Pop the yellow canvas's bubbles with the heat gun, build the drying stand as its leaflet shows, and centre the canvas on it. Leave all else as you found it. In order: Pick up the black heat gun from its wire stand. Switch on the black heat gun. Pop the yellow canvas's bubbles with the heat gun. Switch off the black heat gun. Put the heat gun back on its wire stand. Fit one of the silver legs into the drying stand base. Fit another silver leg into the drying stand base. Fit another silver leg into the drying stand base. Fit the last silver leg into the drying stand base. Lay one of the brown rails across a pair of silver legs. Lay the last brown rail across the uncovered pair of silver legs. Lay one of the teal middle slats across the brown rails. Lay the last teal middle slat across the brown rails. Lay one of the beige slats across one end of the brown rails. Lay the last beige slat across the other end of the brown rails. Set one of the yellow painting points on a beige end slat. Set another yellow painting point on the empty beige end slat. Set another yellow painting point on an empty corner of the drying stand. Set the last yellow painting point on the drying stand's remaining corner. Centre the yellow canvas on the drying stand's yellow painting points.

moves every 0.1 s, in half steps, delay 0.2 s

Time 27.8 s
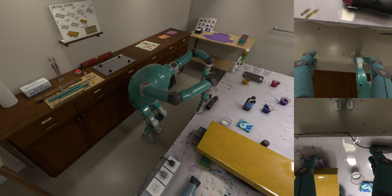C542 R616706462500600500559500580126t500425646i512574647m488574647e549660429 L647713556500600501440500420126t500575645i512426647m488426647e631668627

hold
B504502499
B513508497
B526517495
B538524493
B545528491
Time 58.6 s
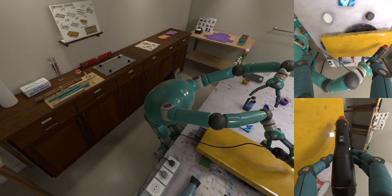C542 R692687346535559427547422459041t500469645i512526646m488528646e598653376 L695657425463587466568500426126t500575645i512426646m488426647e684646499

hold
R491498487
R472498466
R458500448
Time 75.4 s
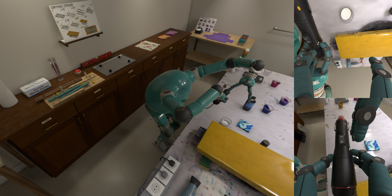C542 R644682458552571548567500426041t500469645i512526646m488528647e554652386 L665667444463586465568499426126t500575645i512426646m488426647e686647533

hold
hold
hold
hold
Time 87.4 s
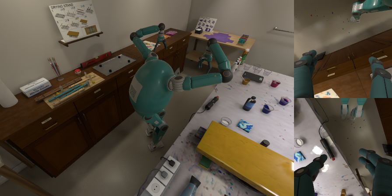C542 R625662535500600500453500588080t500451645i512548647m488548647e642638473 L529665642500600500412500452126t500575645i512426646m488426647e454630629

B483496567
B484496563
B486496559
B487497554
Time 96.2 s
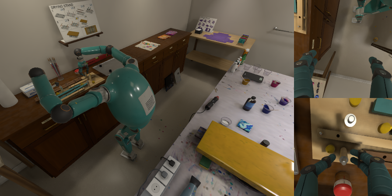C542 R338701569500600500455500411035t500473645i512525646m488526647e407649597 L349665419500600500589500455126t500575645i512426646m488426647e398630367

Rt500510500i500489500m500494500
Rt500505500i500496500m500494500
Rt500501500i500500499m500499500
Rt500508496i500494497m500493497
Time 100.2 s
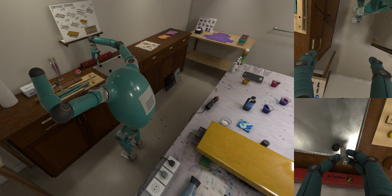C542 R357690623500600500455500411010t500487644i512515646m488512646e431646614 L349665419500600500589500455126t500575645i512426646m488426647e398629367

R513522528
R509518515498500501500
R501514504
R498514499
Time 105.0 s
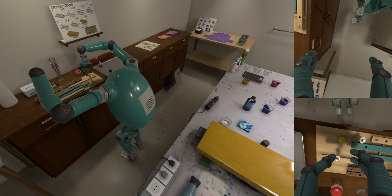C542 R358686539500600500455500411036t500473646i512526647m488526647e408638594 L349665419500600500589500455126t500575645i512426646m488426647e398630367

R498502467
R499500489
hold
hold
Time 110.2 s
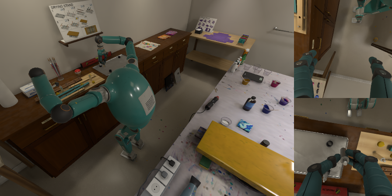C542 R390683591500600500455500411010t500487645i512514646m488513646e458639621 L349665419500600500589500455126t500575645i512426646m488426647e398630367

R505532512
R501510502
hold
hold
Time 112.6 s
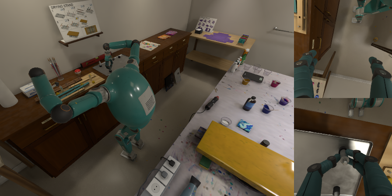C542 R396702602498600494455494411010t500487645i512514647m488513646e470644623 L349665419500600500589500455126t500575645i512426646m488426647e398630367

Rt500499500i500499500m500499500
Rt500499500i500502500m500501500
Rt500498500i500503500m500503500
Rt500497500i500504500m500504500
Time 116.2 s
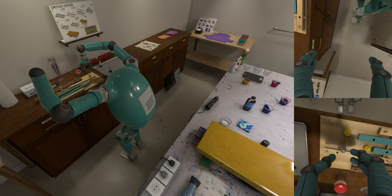C542 R354688556500600500455500411036t500473645i512526647m488526646e413641601 L349665418500600500589500455126t500575645i512426646m488426647e398629367

R500544500
R500538500
R500532500
R500520500
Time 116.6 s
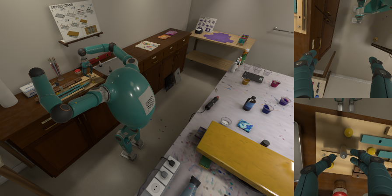C542 R354697556500600500455500411036t500473645i512526647m488526646e413646602 L349665419500600500589500455126t500575645i512426646m488426647e398629367

hold
hold
hold
Rt500508500i500491500m500492500
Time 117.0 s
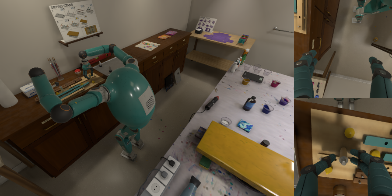C542 R354701556500600500455500411036t500473645i512526647m488526646e413648602 L349665419500600500589500455126t500575645i512426646m488426647e398629367

Rt500512500i500487500m500488500
Rt500512500i500487500m500488500
Rt500503499i500496499m500497499
Rt500512495i500490496m500491497
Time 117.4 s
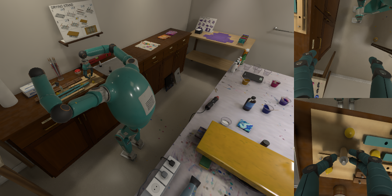C542 R354701556500600500455500411016t500483646i512516647m488516647e413648602 L349665419500600500589500455126t500575645i512426646m488426647e398629367

Rt500517492i500487494m500488495
Rt500519492i500485494m500486495
Rt500514494i500487495m500489496
Rm500490496
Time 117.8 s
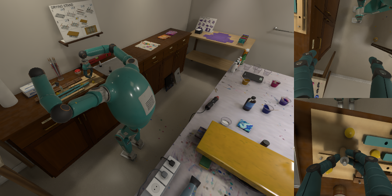C542 R354701557500600500455500411010t500487644i512514646m488513645e413648602 L349665419500600500589500455126t500575645i512426646m488426647e398629367

Rt500513494
hold
hold
Rt500512495i500488495
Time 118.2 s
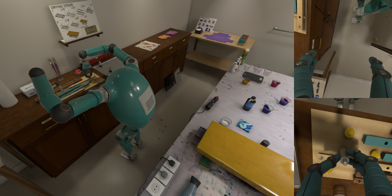C542 R354701557500600500455500411009t500487644i512514646m488513645e413648602 L349665419500600500589500455126t500575645i512426646m488426647e398629367

hold
hold
hold
R500482500t500512495
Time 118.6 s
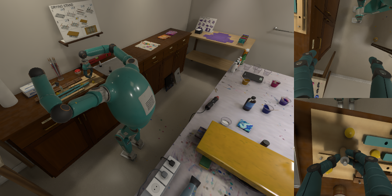C542 R354701557500600500455500411010t500487644i512514646m488513645e413648602 L349665419500600500589500455126t500575645i512426646m488426647e398629367

R500454500e502470494
R500428500
R500416500
R511418513
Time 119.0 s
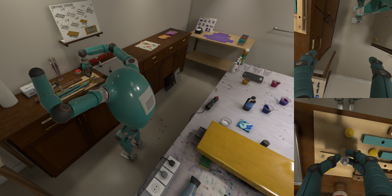C542 R354692557500600500455500411010t500487644i512514646m488513645e413642601 L349665419500600500589500455126t500575645i512426646m488426647e398630367

R532434535
R551454559
R563478575e570490547
R570494580501500498500e582496551
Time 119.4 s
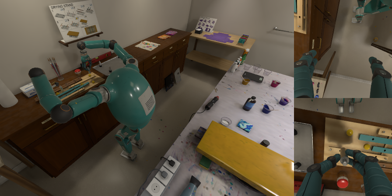C542 R358678562500600500455500411010t500487644i512514646m488513645e421637605 L349665418500600500589500455126t500575645i512426646m488426647e398630367

R572500581e587502548
R572500581t500511495i500489496m500491496
R572502581
R570502580
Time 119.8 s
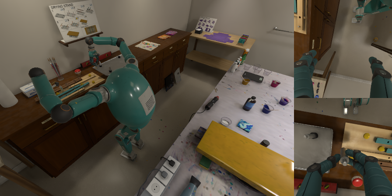C542 R376676582500600500455500411010t500487644i512514646m488513645e440637616 L349665419500600500589500455126t500575645i512426646m488426647e398630367

R569502582t500512495
R569502582
R572500581
R572500581
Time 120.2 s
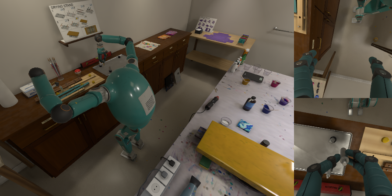C542 R389677598500600500455500411010t500487644i512514646m488512645e460639621 L349665419500600500589500455126t500575645i512426646m488426647e398630367

R570500580
R570500580
R569502582
R571502583
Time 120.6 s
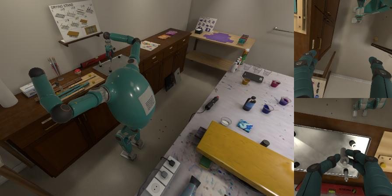C542 R405677616500600500455500411010t500487644i512514646m488513645e479639620 L349665419500600500589500455126t500575645i512426646m488426647e398630367

R572500581
R570500580
R570502580
R566514578
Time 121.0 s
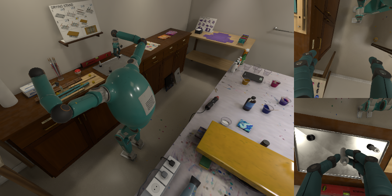C542 R421677634500600500455500411010t500487644i512514646m488513645e492638617 L349665419500600500589500455126t500575645i512426646m488426647e398630367

R562534570e530504489
R547550556
R530556535500500500500i500488496m500490496
R518546519t500515493i500486494m500488495
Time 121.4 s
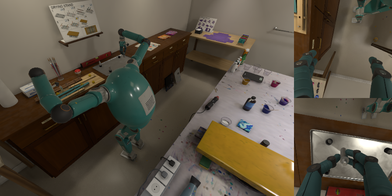C542 R435683650500600500455500411010t500487644i512514646m488513645e499638614 L349665419500600500589500455126t500575645i512426646m488426647e398630367

R506520508t500517492i500485494m500487494
R500504500t500515493i500486494m500488495
Rt500511495i500489496m500491496
hold
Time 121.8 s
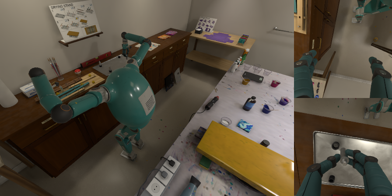C542 R438690654500600500455500411009t500487644i512513646m488512645e500638613 L349665419500600500589500455126t500575645i512426646m488426647e398630367

hold
hold
hold
R512508516498500499500
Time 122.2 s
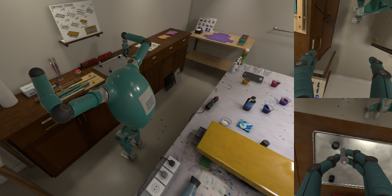C542 R438690654500600500455500411010t500486644i512513646m488512645e500638613 L349665419500600500589500455126t500575645i512426646m488426647e398630367

R525516529496500501500
R525520531495500503500
R521520524498500501500
R511518513
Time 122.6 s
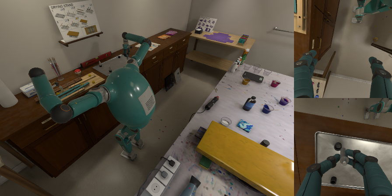C542 R441693658500600498455498411010t500486644i512513646m488512645e501638613 L349665419500600500589500455126t500575645i512426646m488426647e398630367

R503516503
R498516499
R500516500
R500516500
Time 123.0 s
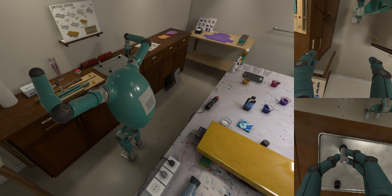C542 R443697660499600497455497411010t500486644i512513646m488512645e500638613 L349665419500600500589500455126t500575645i512426646m488426647e398630367

R500518500
R500518500
R500516500
R500508500
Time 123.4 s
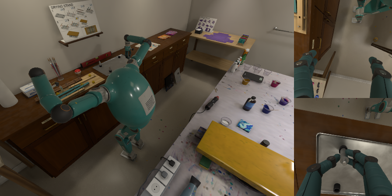C542 R443701661499600497455497411010t500486644i512513646m488512645e500638614 L349665419500600500589500455126t500575645i512426646m488426647e398630367

hold
hold
R500500500t500506498i500494498m500495498
Rt500501500i500499500m500499500
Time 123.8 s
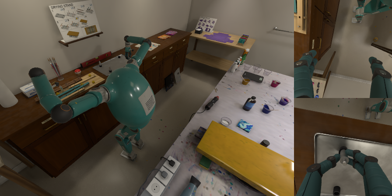C542 R443702661499600497455497411010t500486644i512513646m488512645e500639614 L349665419500600500589500455126t500575645i512426646m488426647e398630367

Rt500499500i500502500m500501500
Rt500497500i500503500m500503500
Rt500496500i500504500m500504500
Rt500492500i500509500m500509500
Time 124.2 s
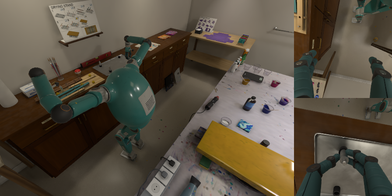C542 R443702660499600497455497411014t500484645i512516647m488514645e500638614 L349665419500600500589500455126t500575645i512426646m488426647e398630367

Rt500492500m500510501
Rt500494500m500507501
hold
hold
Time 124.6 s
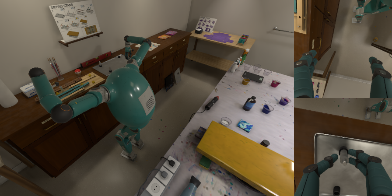C542 R443702660499600497455497411029t500477645i512523647m488522646e500638614 L349665419500600500589500455126t500575645i512426646m488426647e398630367

Rt500499500m500501500
hold
R500484500
R500454500
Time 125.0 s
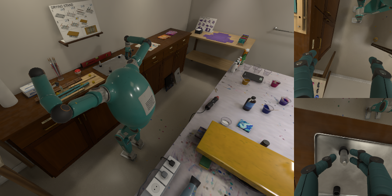C542 R443702660499600497455497411033t500475645i512525647m488524646e500638614 L349665419500600500589500455126t500575645i512426646m488426647e398630367

R492432492
R479426478
R459440458
R440468437
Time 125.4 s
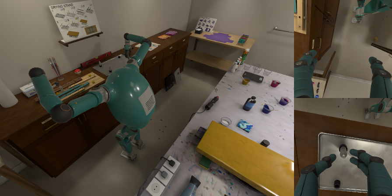C542 R441689658499600497455497411034t500474645i512525647m488525646e500638614 L349665419500600500589500455126t500575645i512426646m488426647e398630367

R429488423
R424498418
R424500418
R426502419
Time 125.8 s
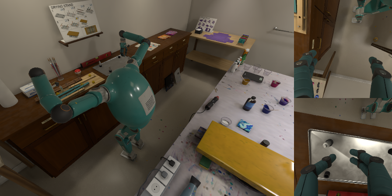C542 R429685645499600498455498411034t500474645i512525647m488525646e495638616 L349665419500600500589500455126t500575645i512426646m488426647e398630367

R426500420
R426500420
R426502419e436500514
R426500419
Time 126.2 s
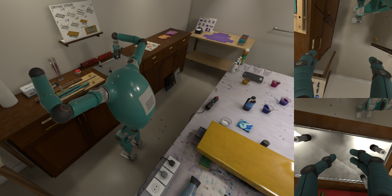C542 R410685624499600497455497411034t500474645i512525647m488525646e484640620 L349665419500600500589500455126t500575645i512426646m488426647e398630367

R426498420
R426502420
R424500420
R426500420e409500493
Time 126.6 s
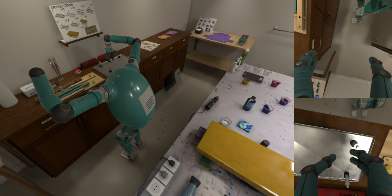C542 R394685606500600497455497411034t500474645i512525647m488525646e466640622 L349665419500600500589500455126t500575645i512426646m488426647e398630367

R426500420e409494484
R426500419499500502500
R426500419
R426500420
